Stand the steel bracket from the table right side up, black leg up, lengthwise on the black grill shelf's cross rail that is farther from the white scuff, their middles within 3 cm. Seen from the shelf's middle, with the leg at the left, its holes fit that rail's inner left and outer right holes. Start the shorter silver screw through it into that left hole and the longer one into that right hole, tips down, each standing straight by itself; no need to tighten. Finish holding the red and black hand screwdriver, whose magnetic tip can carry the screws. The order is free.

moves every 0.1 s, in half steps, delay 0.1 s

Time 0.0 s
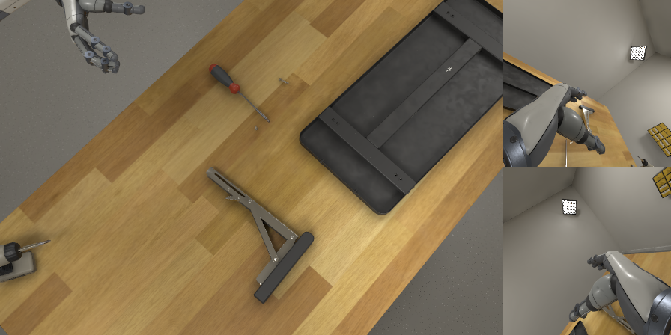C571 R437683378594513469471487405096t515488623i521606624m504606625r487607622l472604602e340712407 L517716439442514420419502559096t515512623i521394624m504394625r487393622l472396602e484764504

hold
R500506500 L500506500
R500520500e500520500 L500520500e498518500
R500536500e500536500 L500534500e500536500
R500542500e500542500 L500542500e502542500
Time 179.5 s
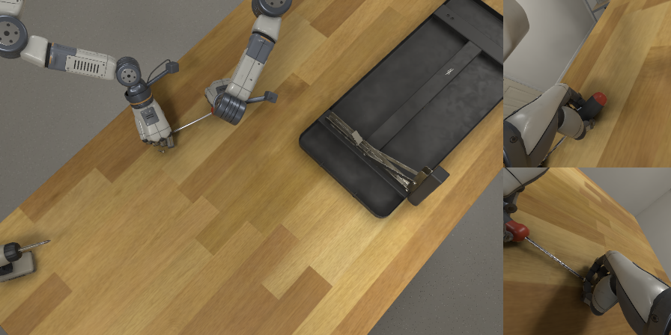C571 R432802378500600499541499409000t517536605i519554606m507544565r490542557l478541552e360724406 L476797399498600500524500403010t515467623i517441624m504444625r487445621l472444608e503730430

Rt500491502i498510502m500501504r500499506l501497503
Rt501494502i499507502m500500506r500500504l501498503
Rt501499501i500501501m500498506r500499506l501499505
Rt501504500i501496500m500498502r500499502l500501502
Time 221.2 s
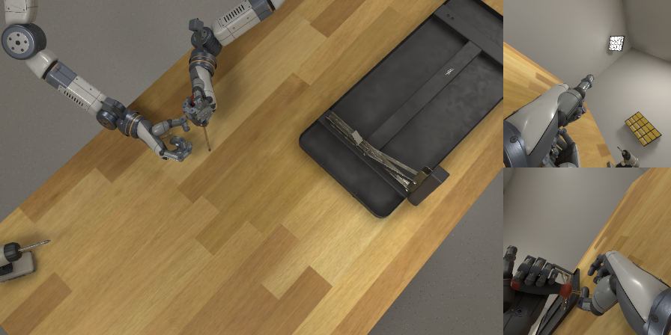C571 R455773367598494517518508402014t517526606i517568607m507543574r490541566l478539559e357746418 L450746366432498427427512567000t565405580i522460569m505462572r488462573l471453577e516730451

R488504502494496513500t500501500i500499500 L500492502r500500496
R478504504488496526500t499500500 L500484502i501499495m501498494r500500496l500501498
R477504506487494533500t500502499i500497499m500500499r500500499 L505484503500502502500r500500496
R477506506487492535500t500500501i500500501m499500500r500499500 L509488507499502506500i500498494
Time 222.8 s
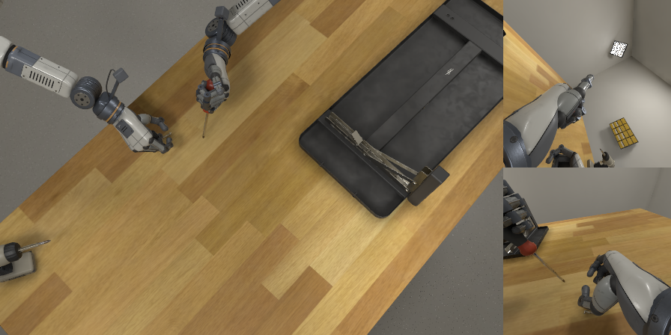C571 R438783371562576520535496406009t517530606i518564608m507543574r490541566l478539559e343721409 L459740374431479431430498571000t565405580i522463567m505465569r488465569l472458573e521723458

R492516511487494533500 L514496512498502512500m500497493
R494518511487492533500 L512496512498502511500r500499495
R496518511487492535500 L514496512498502511500
R496518513487494535500 L514496512498504511500l501501498
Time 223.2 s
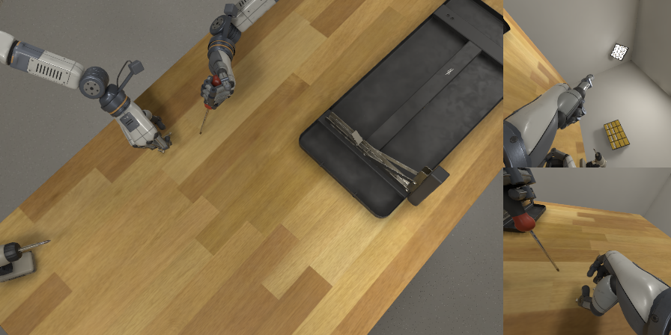C571 R436787374540591514540496409009t517530606i517564608m507543575r490540566l478539559e347717407 L462739377432472433431493572000t565405580i522463566m505465568r488466569l472459573e522722461

R496518513487494533500 L514496512498504511500r500499495
R496518511487492533500 L512496512498502511500
R496520513487492533500 L514496512498502512500
R496518511487494531500 L512496510498502511500l500501498
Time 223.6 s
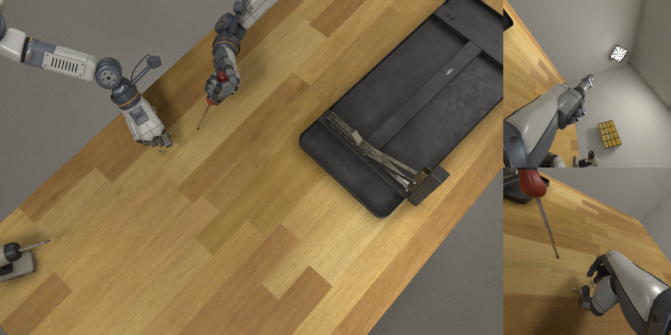C571 R434791376515599506546498411009t517530606i517564608m507543575r490540566l478539559e354714404 L465738380433465435434489574000t565405580i522463566m505465568r488466568l472460572e523720463

R497512507491496520500 L507498507499502506500
hold
R500500500
hold
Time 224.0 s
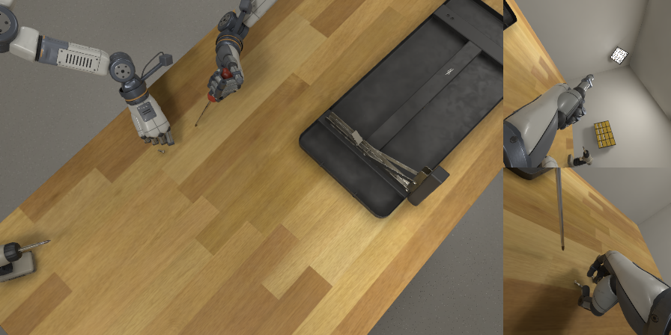C571 R432794377500600500549500413009t517530606i517564608m507543575r490540566l478539559e360713403 L466737381434461436435486575000t565405580i522463566m505466568r488466568l472460572e524719464

Li500498494l500501498
hold
R500512502t500502499i500498499m500501499r500500499
R498534502t501504499i501496498m500500497r500500497l501501498 Lm501497493r500499495
R499542504t500501500i500498499m499500500r499500500l501500500
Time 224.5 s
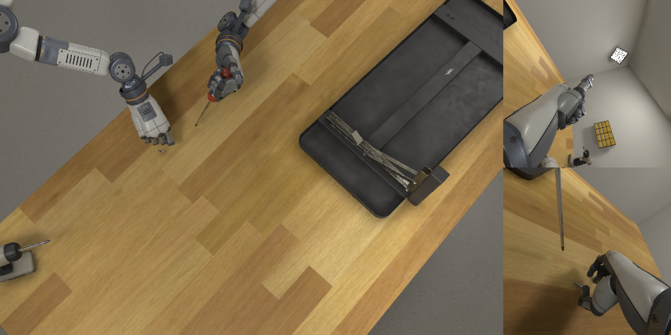C571 R433794377500600500549500413009t517530606i518564608m507543574r490540566l478539559e360713403 L466737381434461436435486575000t565405580i522464566m505466568r488467568l472461571e523719464

R498534502t500500501i500500501m500500501r500500501l500500501
R498520500 Ll500501498
R500510500 Lm500497493r500499495
hold
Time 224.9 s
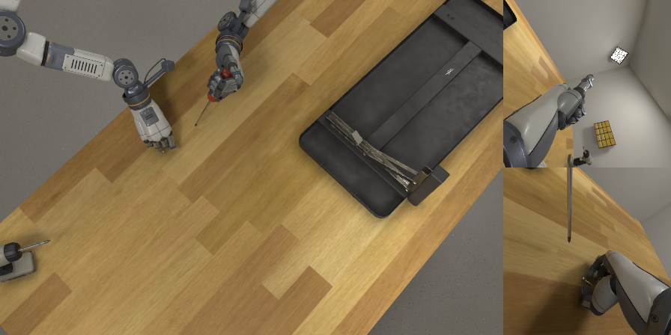C571 R432801378500600500549500413006t517531606i518562607m506543574r490540566l479539560e361718404 L466737381434461436435486575000t566405580i522464566m505466567r488467567l472461571e523719464

Ri500501501
Rt500505500i500496501 Ll500500498
Li500497494r501499495
Ri500496500
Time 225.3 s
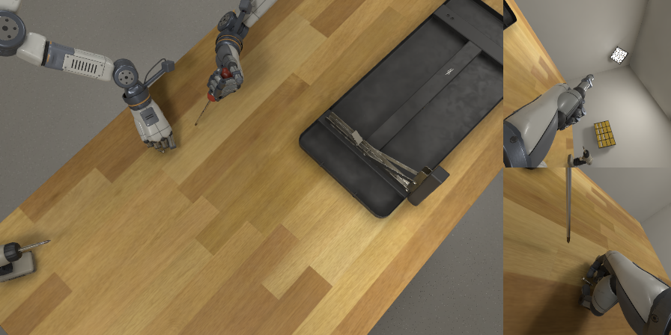C571 R432801377500600499549499413006t517532606i518562607m507543574r490540566l478539560e361718404 L466737381434461436435486575000t566405580i522464565m505467567r488468567l472462571e523719464

Ri500495500
Rt500501500 Lr500499495
Rt500497500i500496501
Ri500496501
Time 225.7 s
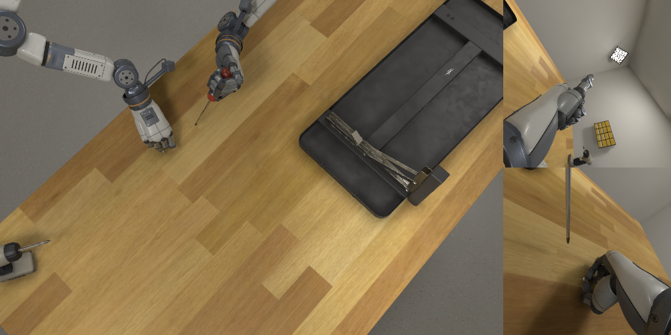C571 R433801377500600499549499413000t517536606i519556607m507543574r490540566l478539560e361718404 L466737381434461436435486575000t566405580i522464565m505467567r489468567l472462570e523719464

Ri500496500
Rt500501500i500500499
Rt501504499i501498499m500500498r500500498l500500498
Rt501505498m500500497r500500497l501500497
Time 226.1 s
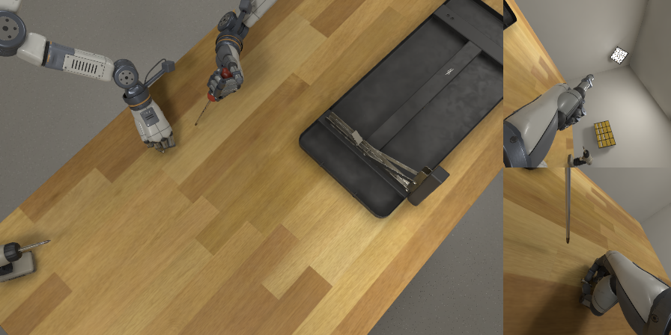C571 R433801377500600499549499413000t517534606i519553607m507543574r490540566l478539560e361718404 L466737381434461436435486575000t566405580i522464565m505467567r488468567l472462570e523719464

Rm500500497
Ri500498500m500500497r500500497l501501497
Rm500500497r500500497
Rt500502500m500500497l500500498
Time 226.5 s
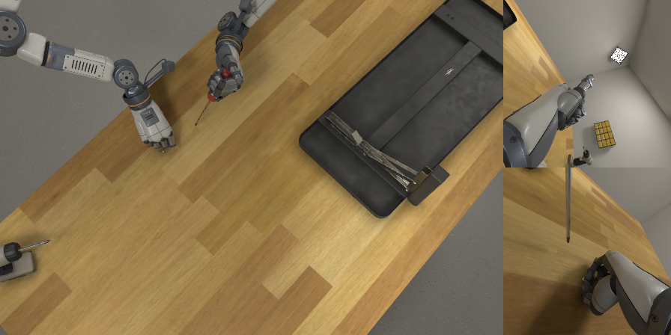C571 R432802377500600499549499413000t518537605i520552606m507544571r491540563l479539557e361718404 L466737381434461436435486575000t566405580i522464565m505467567r488468567l472462570e523719464

Rm500500497r499500497l500500498
Rt500503500m500500497l500500498
R498500502i500497499m500500497r500501498l500501498 L504502501498498502500
R498494502m500501498r500501498 L509504507497496507500
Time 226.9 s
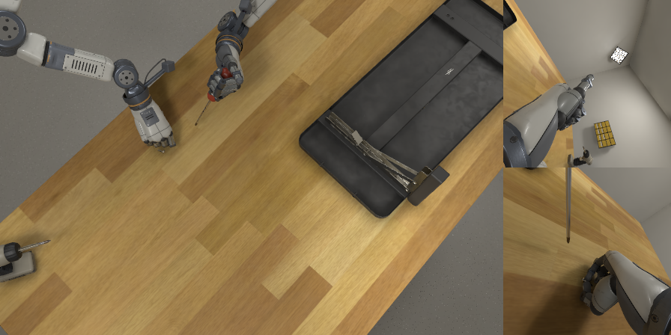C571 R432801378500600499549499413000t518537606i519552607m507544566r490540559l479540554e361718404 L467737381434461436435486575000t566405580i522464565m505467567r488468567l472462570e523719464

R500488500502500498500 L512506510496494511500
R504486497504500489500 L514506510496494513500
R506490497507502483500 L512508510496494513500
R508494497511502478500 L512506510494494511500
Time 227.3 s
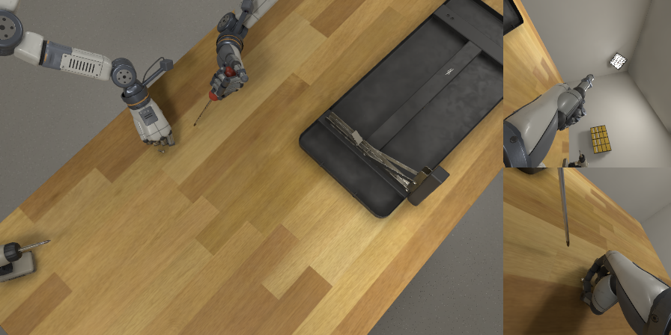C571 R433799377503600501549499413000t518538606i519552607m507545565r490541558l479541553e360717404 L469738383439455435434484573000t566405580i522464565m505467567r488468567l472462570e523721464

R510494496510502474500 L512506512494494511500
R512494496510504474500 L512508512496496511500m501497493
R512496496510504474500 L512510510496496511500
R509496494510504474500 L512510510496494511500
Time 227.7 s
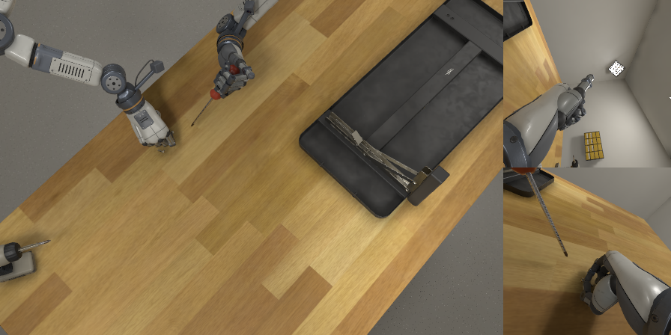C571 R436798377522597508546497412000t518538606i519552607m507545565r490541558l479541553e354720406 L472739386446447434432481571000t566405580i522464565m505467567r488468567l472462570e522723463

R510496496512504472500 L510510511494494513500
R510496496510502472500t500503499i501496498r500501499 L510510511494494513500r500498495
R509496494510502474500 L510512513496494511500
R510498496510504474500 L510512513496494511500
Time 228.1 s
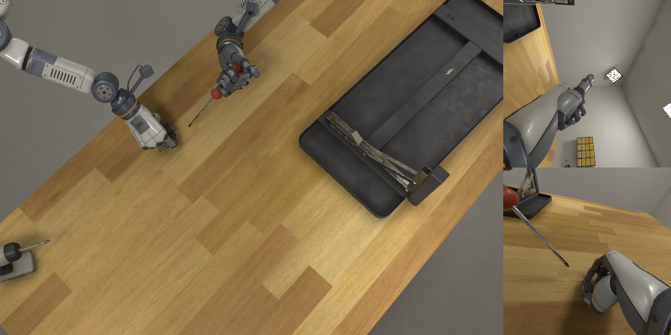C571 R439797376541590515544495410000t518538606i519552607m507545565r490541558l479541553e350725408 L475741388454440435431477569000t566405580i522464565m505467566r488468567l472462570e521727463

R508504497509504480500e490530516 L510510511496494511500
R504510497504502489500e494528515 L508510511496496513500
R504510499e501520508 L506510509495496509500
R502506500500500498500
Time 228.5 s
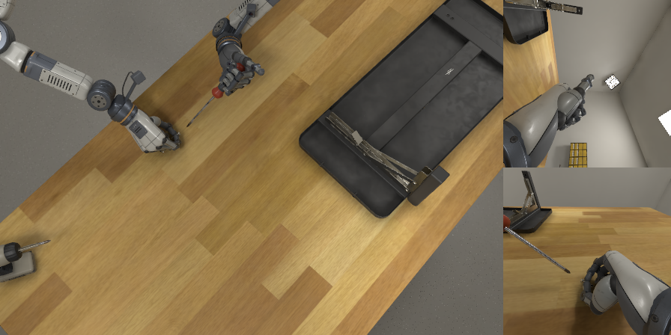C571 R441797376554582519541495409000t517538606i520552608m507545565r490542557l479541553e348731411 L477743391463434435430474567000t566405580i522464565m505467566r488468567l472462570e519730463

L502500500
hold
hold
L506510497501500508500
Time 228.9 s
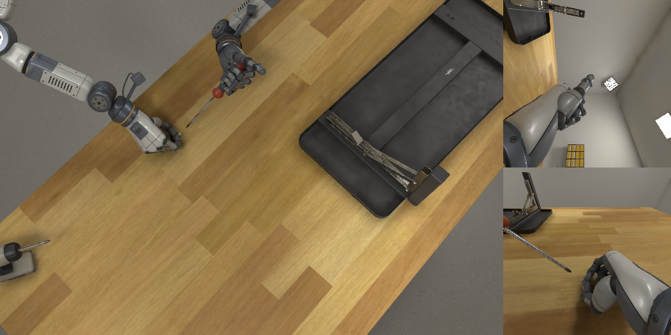C571 R441798376555581519541494409000t517538606i520552608m507545565r490542557l479541553e348732412 L478744391464433435430474566000t566405580i522464565m505467566r488468567l472462570e519731463

L512520496502498514500
L515524495502498514500e494506491
L515522495502498514500
L513522496505496515500
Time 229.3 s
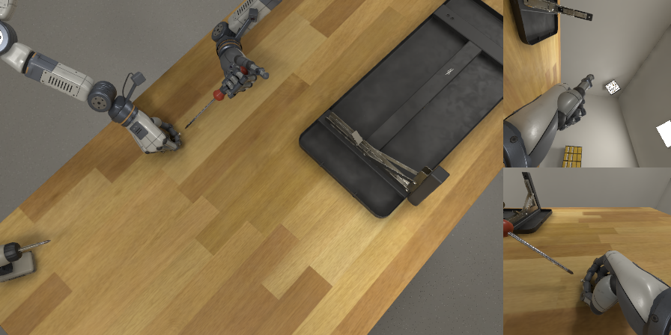C571 R441798376555581519541494409000t517537606i519552608m507545565r490542557l479541553e348732412 L480748391470431434432468565000t566405580i522464565m505467566r488468567l472462570e518733462

L513524496505496515500
L513524496502498514500
Ri500495497 L512524496502498514500
L512526498504498513500
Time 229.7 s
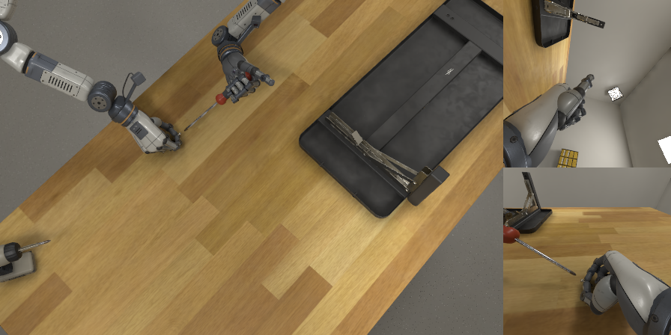C571 R441798376555581519541494409000t517537606i519552608m507545565r490542557l479541553e348732412 L484753390479429432434459563000t566405580i522464565m505467566r488468567l472462570e517735461

L512524498504498513500
L506514497
L502504498
hold
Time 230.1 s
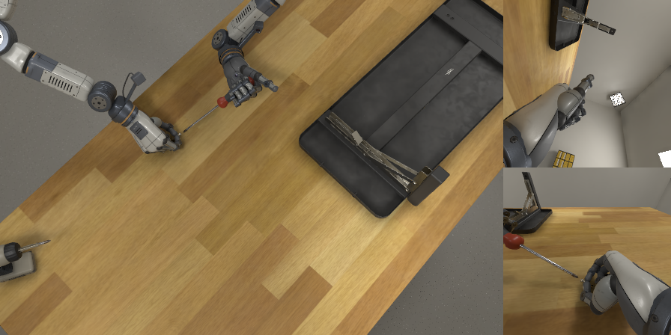C571 R441798376555581519541494409000t517537606i519552608m507545565r490542557l479541553e348732412 L486757389486429431437452561000t566405580i522464565m505467566r488468567l472462570e516737461

hold
L496500501
L494502499
L494502499500500502500
L494502499
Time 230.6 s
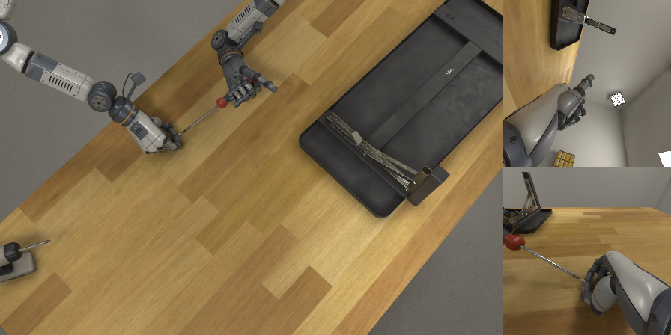C571 R441798376555581519541494409000t517537606i519552608m507545565r490542557l479541553e348732412 L486758389486429431437452561000t566405580i522464565m505467566r488468567l472462570e515737461

L496502499
hold
hold
hold
L500502498
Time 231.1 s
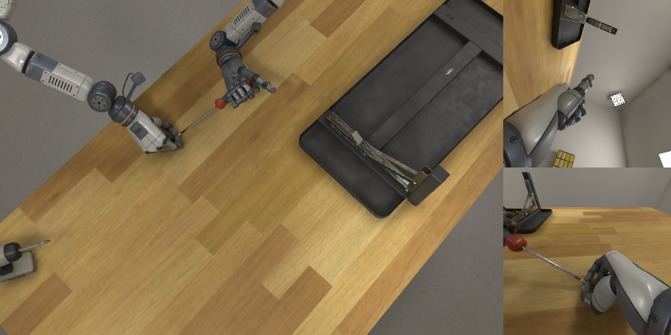C571 R441798376555581519541494409000t517537606i519552608m507545565r490542557l479541553e348732412 L485758389487429430438452561000t566405580i522464565m505467566r488468567l472462570e515738460

hold
L500502498
hold
hold
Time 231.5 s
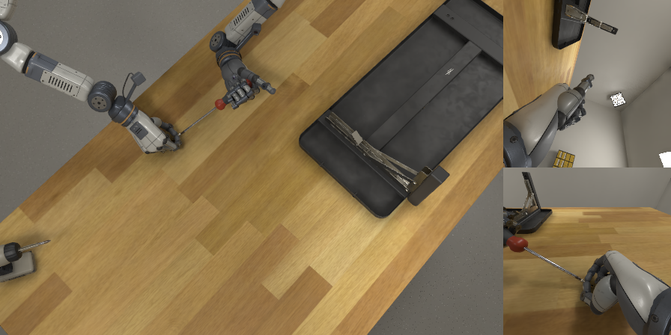C571 R441798376555581519541494409000t517537606i519552608m507545565r490542557l479541553e348732412 L485759388487429431438452561000t566405580i522464565m505467566r488468567l472462570e514738460

L498500500
hold
L496500501
L498502498
L498502498
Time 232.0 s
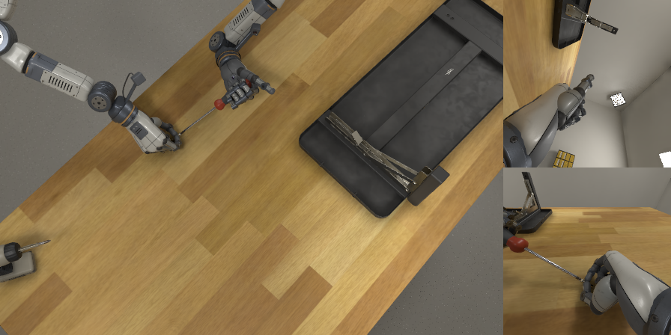C571 R441798376555581519541494409000t517537606i519552608m507545565r490542557l479541553e348732412 L484759388487429430438452561000t566405580i522464565m505467566r488468567l472462570e514739460

hold
hold
hold
L500498500
hold
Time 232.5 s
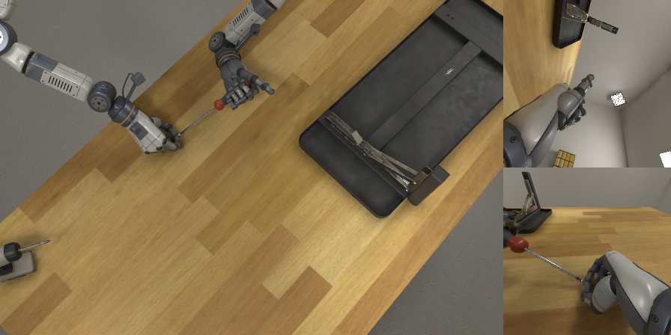C571 R441798376555581519541494409000t517537606i519552608m507545565r490542557l479541553e348732412 L484759388486430430438451561000t566405580i522464565m505467566r488468567l472462570e514739460

L502500500
hold
L500500500
Rt500502499i501496497
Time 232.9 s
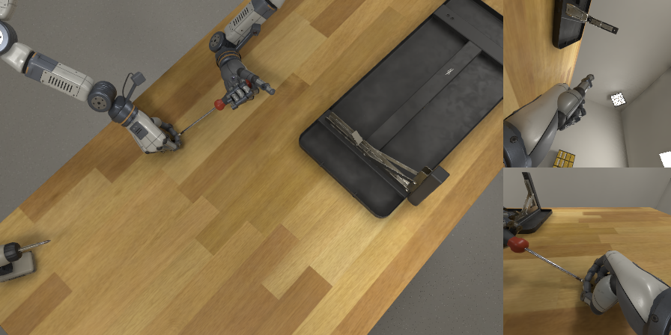C571 R441798376555581519541494409000t517537606i519552608m507545565r490542557l479541553e348732412 L484759388486429430438451561000t566405580i522464565m505467566r488468567l472462570e514739460

Rt500501500i500499499
Rt500499500i500501500
Rt500497500i499503500
Rt500494500i499505500
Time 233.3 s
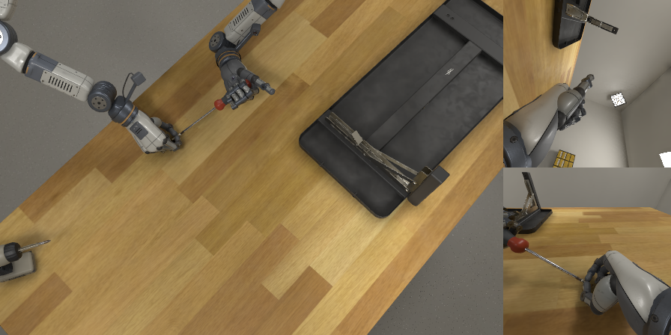C571 R441798376555581519541494409000t517537606i519553608m507545565r490542557l479541553e348732412 L484759388486430430438451561000t566405580i522464565m505467566r488468567l472462570e514739460

Rt500492501i498511500m500499503r500499504l500500502
Rt501495501i499509500m500499505
Rt500498500m500500506l500499505
Rm499500506r500500502
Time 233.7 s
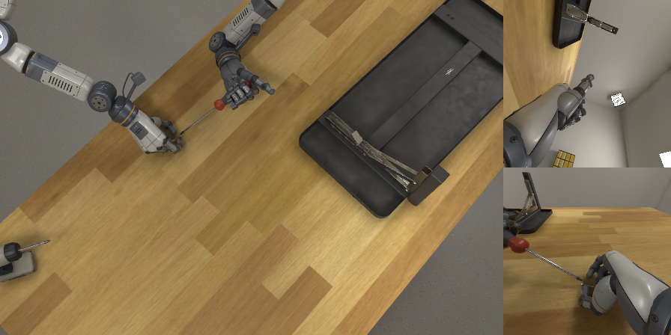C571 R441798376555581519541494409008t517530607i518563608m507544569r490541561l478541554e348732412 L484759388486429430438452561000t566405580i522464565m505467566r488468567l472462570e514739460

Rr500500502l500499504
Rr500500502
Rm500500501r500500502
Rm500500501r500500502l501500501
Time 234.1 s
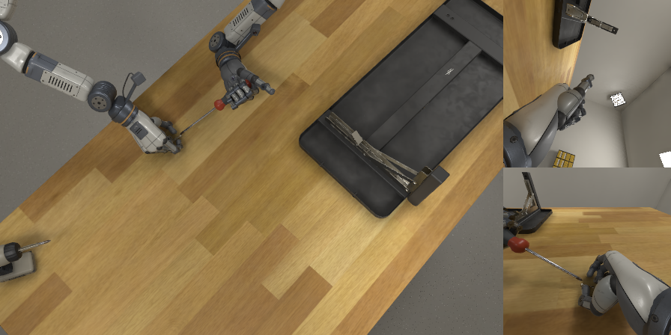C571 R441798376555581519541494409009t517530606i518564608m506543573r490541563l478539559e348732412 L484759388487429430438452561000t566405580i522464565m505467566r488468567l472462570e514739460

Rr500500502
hold
Rr500499501
Rr500499501
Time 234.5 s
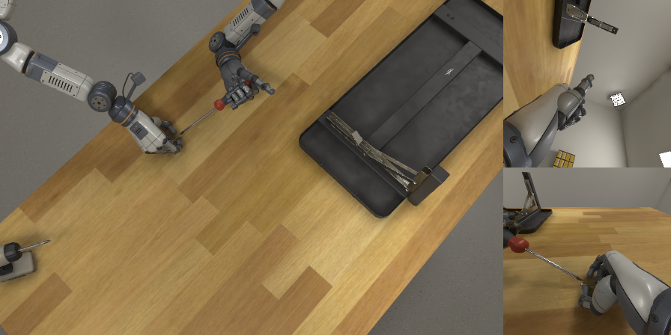C571 R441798376555581519541494409009t517530606i518564608m506543574r490541565l479539560e348732412 L484759388487429430438452561000t566405580i522464565m505467566r488468567l472462570e514739460

hold
hold
hold
hold
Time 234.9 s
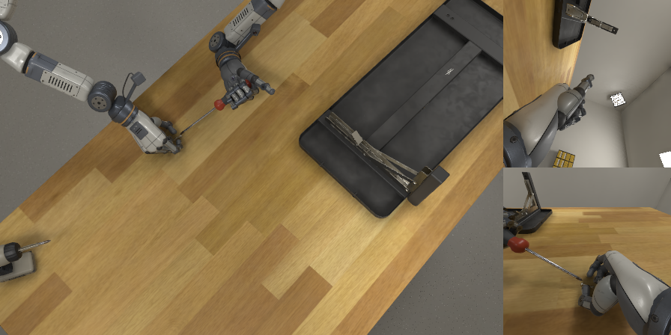C571 R441798376555581519541494409009t517530606i518564608m506543574r490540566l479539560e348732412 L484759388486429430438452561000t566405580i522464565m505467566r488468567l472462570e514739460

hold
hold
hold
hold
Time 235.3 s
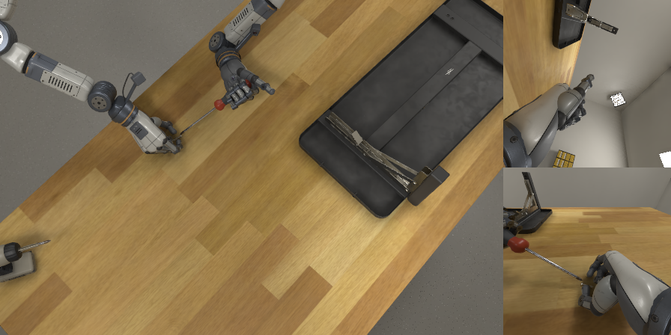C571 R441798376555581519541494409009t517530606i518564608m506543574r490540566l479539560e348732412 L484759388486429430438452561000t566405580i522464565m505467566r488468567l472462570e514739460

hold
R500500502496498513500 L507502505503496504500
R500498502490496526500 L514506510505492507500
R502496502487496531500 L518508511506492509500
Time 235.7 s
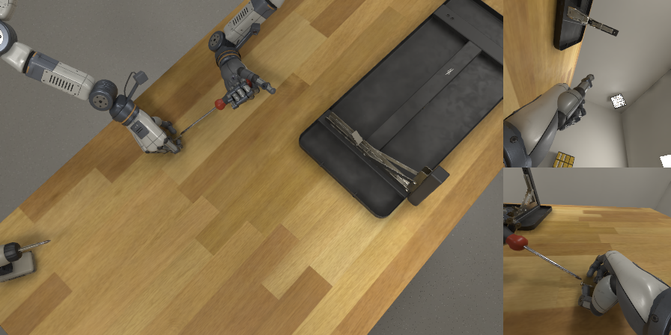C571 R441798376549585518542495410009t517530606i518564608m506543574r490540566l479539560e349731411 L485759389489430429437450559000t566405580i522464565m505467566r488468567l472462570e514739460

R502498500487496531500 L518508511506492509500
R502498500489494530500 L516508512506492509500
R500500502489494530500t501501500i500499500 L516508512506492509500
R500502502487496531500 L516508512506492509500
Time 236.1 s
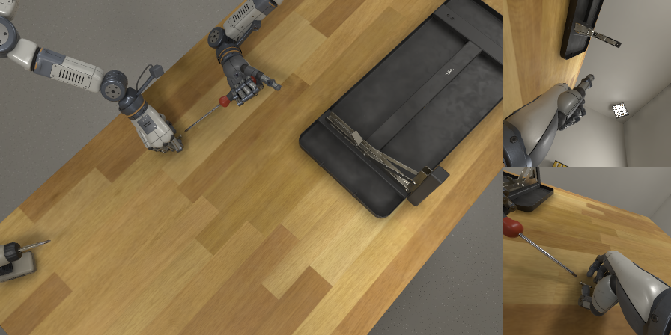C571 R440798376528596511547497412009t517530606i518564608m506543574r490540566l479539560e354725407 L489761391498433426437443553000t566405580i522464565m505467566r488468567l472462570e515738462

R500502502487496531500 L514508512506492511500
R502502502489496530500 L514508512508492511500
R502502502488496528500 L514506510508492509500
R500502502493498517500 L509504505
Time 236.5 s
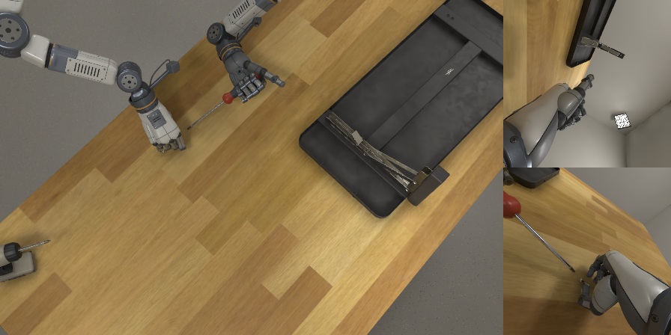C571 R440799376505600502550499413008t518531606i518564608m506543574r490540566l479539560e363721405 L493763394508437423439436546000t566405580i522464565m505467566r488468567l472462570e516737463

hold
hold
hold
R500512500
R500522502t500504500i501495500
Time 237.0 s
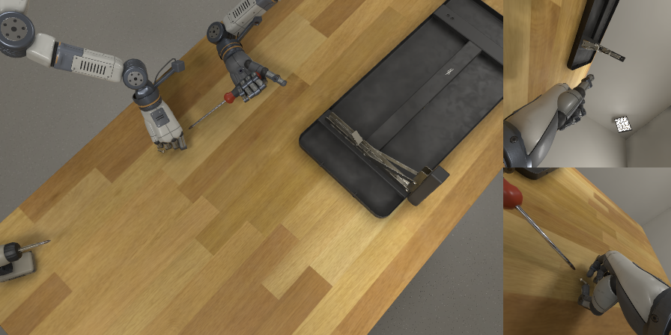C571 R439799376500600500550500414008t518531606i518564608m506543574r490540566l479539560e366720404 L494764394509438422439435545000t566405580i522464565m505467566r488468567l472462570e516737464

R500516502
Ri501495500
Rt500502500i500495500
Rt500502500i500495500
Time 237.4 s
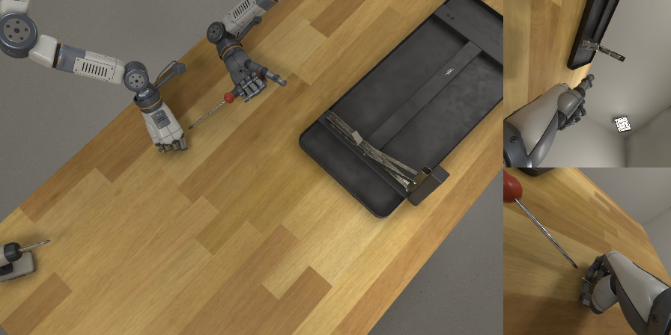C571 R440801376500600500550500414002t518534607i519559608m506543574r490540566l479539560e367721405 L494764394509438422439435545000t566405580i522464565m505467566r488468567l472462570e516737464

Ri500495500
Rt500502500i501495500
Rt500503500
Ri500497500
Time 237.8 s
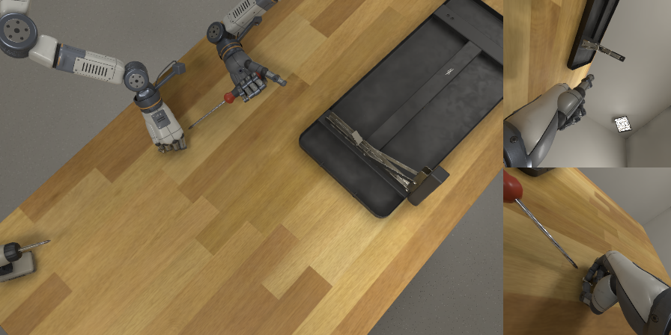C571 R440801376500600500550500414000t518536607i519554608m506543574r490540566l479539560e367721405 L494764394509438422439435545000t566405580i522464565m505467566r488468567l472462570e516737464

Rt500500499i500499500
R498506502t500502498i500497498m500500497r500500498l500500498
Rr500500497
Rt500504498i500496498m500500497l501500497
